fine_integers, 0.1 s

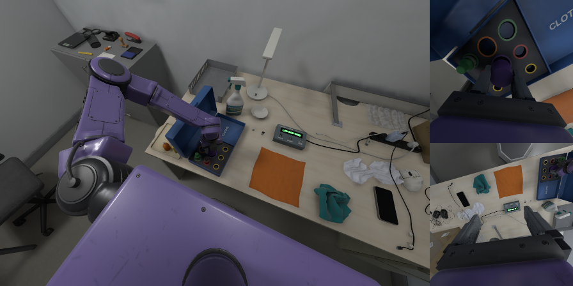R 429 -264 628, 0 0 -100, 0 100 0, 94. L 392 177 80, 0 0 -100, 65 -76 0, 44. Base. Head 25 62. Camera 109 27 751, 43 20 -88, 42 -91 0
42855,-26426,62840,-5,31413,22,9400,39167,17713,7957,-29435,-10862,45,4387,0,0,0,4347,10822

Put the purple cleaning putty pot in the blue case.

42825,-26414,62845,-5,31413,24,9400,39168,17707,7198,-29469,-10840,-5,4001,1,-1,0,4344,10821
